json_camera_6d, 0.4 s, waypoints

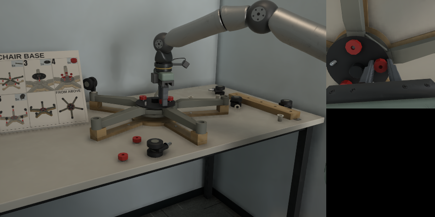R 0 -27 1225, -1 95 30, 32 29 -90, 29. Camera 427, 1 -95 -30
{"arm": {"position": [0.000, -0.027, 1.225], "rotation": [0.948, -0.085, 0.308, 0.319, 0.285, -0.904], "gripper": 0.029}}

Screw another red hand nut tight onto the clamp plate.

{"arm": {"position": [-0.001, -0.025, 1.225], "rotation": [0.853, 0.162, -0.496, -0.522, 0.249, -0.816], "gripper": 0.000}}
